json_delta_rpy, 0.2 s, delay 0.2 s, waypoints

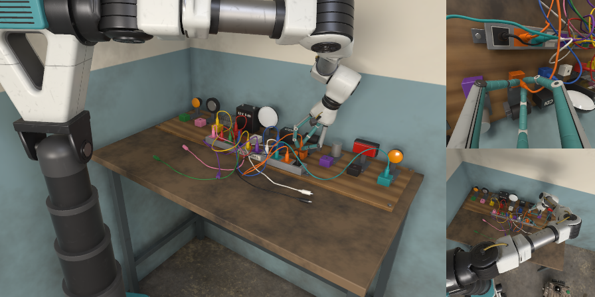R 462 -602 55, 30 32 -90, 80 43 42, 7, tips 0 -7 195, 10 5 199, -3 11 197. Base. Camera -655 -488 608, 88 13 -46, 14 -99 -1

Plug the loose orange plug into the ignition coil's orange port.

{"arm": {"position": {"x": 1.1, "y": -0.1, "z": -0.2}, "rotation": {"roll": 0.0, "pitch": 0.3, "yaw": 0.1}, "grip": 0.05, "thumb": {"thumb_x": 0.0, "thumb_y": 11.4, "thumb_z": -3.6}, "index": {"index_x": -22.4, "index_y": -12.2, "index_z": -10.0}, "middle": {"middle_x": 16.8, "middle_y": -18.0, "middle_z": -9.4}}, "base": {"forward": 0.3, "left": 0.9, "turn_left": 0.0}}
